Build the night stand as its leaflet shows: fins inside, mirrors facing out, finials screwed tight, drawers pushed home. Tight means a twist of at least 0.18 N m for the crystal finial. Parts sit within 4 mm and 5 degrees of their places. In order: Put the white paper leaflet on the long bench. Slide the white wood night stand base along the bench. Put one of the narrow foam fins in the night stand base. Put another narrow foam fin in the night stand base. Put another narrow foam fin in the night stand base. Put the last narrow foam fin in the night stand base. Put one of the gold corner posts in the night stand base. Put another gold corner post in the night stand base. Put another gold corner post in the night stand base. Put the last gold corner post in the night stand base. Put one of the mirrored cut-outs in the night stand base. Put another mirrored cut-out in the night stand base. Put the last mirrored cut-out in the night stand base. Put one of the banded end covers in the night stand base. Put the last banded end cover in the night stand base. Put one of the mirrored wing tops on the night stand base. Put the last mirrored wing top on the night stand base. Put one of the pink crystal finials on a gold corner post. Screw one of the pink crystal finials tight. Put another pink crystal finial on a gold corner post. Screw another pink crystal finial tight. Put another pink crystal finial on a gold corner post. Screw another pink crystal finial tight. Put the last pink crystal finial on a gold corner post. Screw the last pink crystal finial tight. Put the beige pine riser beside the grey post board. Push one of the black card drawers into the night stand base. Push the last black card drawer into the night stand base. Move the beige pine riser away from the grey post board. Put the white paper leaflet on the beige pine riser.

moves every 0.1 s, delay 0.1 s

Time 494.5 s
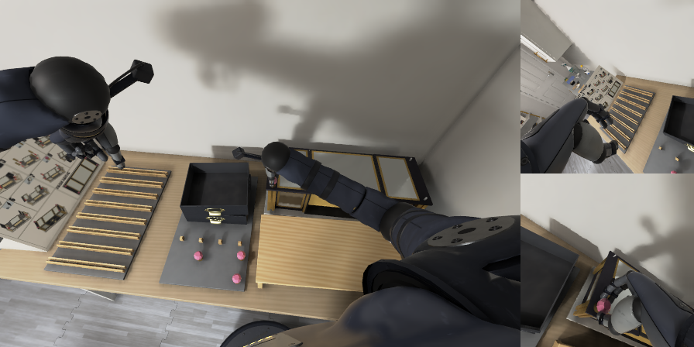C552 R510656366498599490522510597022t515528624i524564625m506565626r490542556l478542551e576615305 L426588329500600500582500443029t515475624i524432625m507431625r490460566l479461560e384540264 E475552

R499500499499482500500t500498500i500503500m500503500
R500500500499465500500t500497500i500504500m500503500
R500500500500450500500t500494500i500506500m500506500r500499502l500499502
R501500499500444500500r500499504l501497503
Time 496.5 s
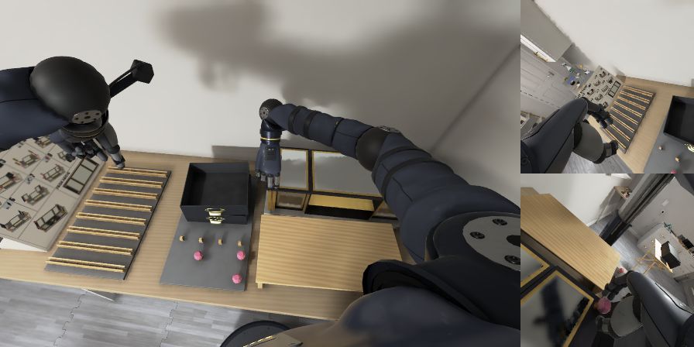C552 R510656366497599510516510402036t515521624i524572626m506572626r491540566l479539559e557586335 L426588329500600500582500443029t515475624i524432625m507431625r490460566l479461560e384540264 E475552

R501500501501481499500t501513497i499493498m500493497r499500498l500500499
Rt500504500i500494500m500494500r499500500l500500501
R501500500500502499500i500498500m500496500l500500501
R501499500500511499500t501507498i499497499m500497499r500500499l501500500
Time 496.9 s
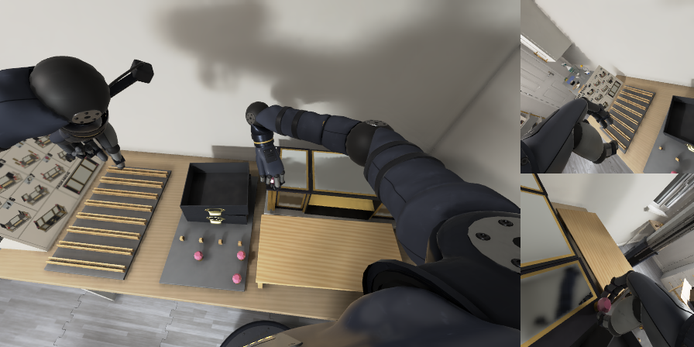C552 R510656366496599509539510408023t515528624i524566626m506566626r490540566l479539559e556585335 L426588329500600500582500443029t515475624i524432625m507431625r490460566l479461560e384540264 E475552

R500500501500524500500t502521493i498492497m499492496r500500497l501500497
R500501501500542500500t503524491i499490497m499490495
R500500500501554500500t503526490i499487496m499487494r500500497l501500497
R500500499501558500500t504526490i498485496m500486495r500500497l501500498e537505490
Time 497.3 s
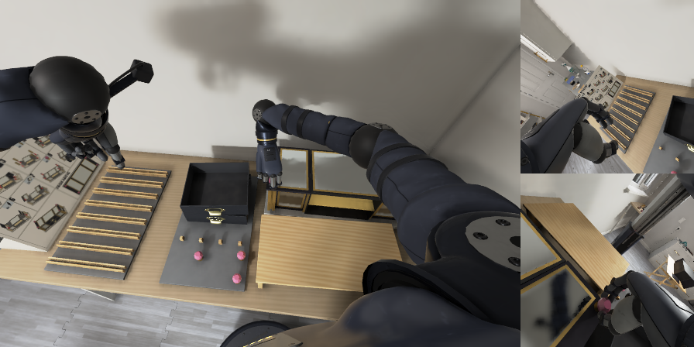C552 R510656366501599510494510401020t515531623i524566625m506565624r490540563l479539557e563588333 L426588329500600500582500443029t515475624i524432625m507431625r490460566l479461560e384540264 E475552

R500500499500558501500t504528488i497484495m500486494l500500498
R500500500500558501500i497485495r500500497l500500498
R500500500501558500500t504528489i498486496m500487495l500500498
R500500500501557500500t504526490i498487496m500488495r500501497l500501498
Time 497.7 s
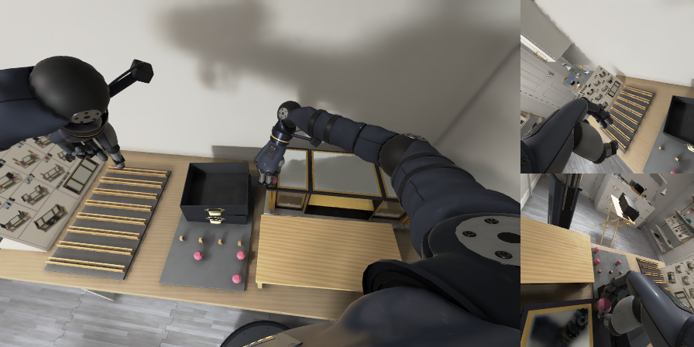C552 R510656366509599506421511440019t514531623i524565625m506565624r490540560l479539554e580589327 L426588329500600500582500443029t515475624i524432625m507431625r490460566l479461560e384540264 E475552

R500500500501554501500e536494483
R500500500501549501500t504524491i498488496m499489496r500501498l500501498
R500500499501546500500t504522492i498489496m499490496r500501498e521500486
R499500499500546500500l500501499e513517480
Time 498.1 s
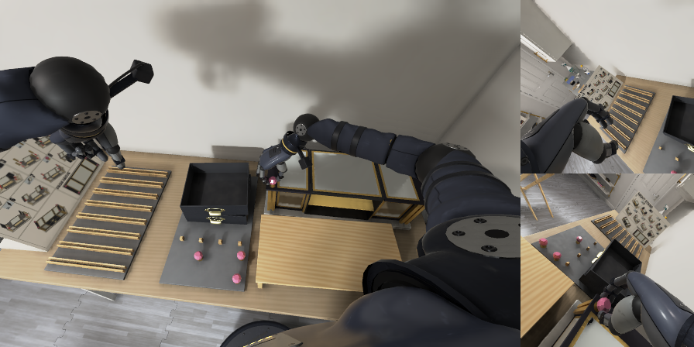C552 R510657366511599499401511504020t514531624i524565625m506565625r490541558l478540552e590588322 L426588329500600500582500443029t515475624i524432625m507431625r490460566l479461560e384540264 E475552

R499500500500547500500r500501499e504534473
R499500500500549500500e492545469
R499500500501553500500t504524491r500502499e484543473
R499500500501556499500
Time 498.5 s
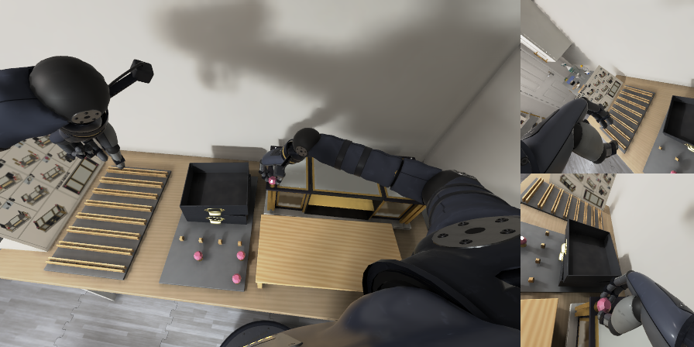C552 R510656366508599492426511566020t515530624i524565625m506565624r490542556l478541551e592600311 L426588329500600499582500443029t515475624i524432625m507431625r490460566l479461560e383540264 E475552

R499500500500557499500i498488497m500489496
R499500501500553499500
R499499500500539499500
R499499500500523499500
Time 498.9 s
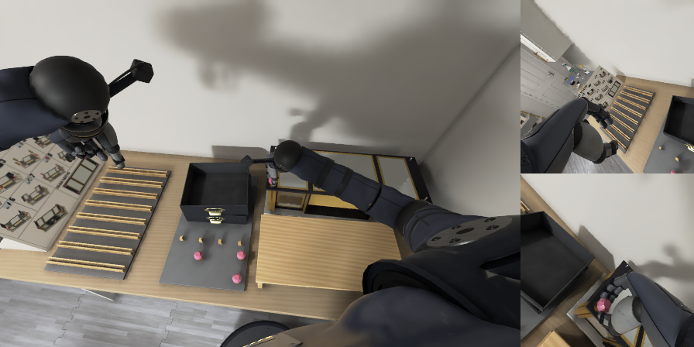C552 R510656366499599490504510599019t514530624i524565625m506564625r490543556l478541551e578615304 L426588329500600500582500443029t515475624i524432625m507431625r490460566l479461560e384540264 E475552

R499500501500510499500t505523492m500490496
hold
Rt505522492i498490496
Rm500491496
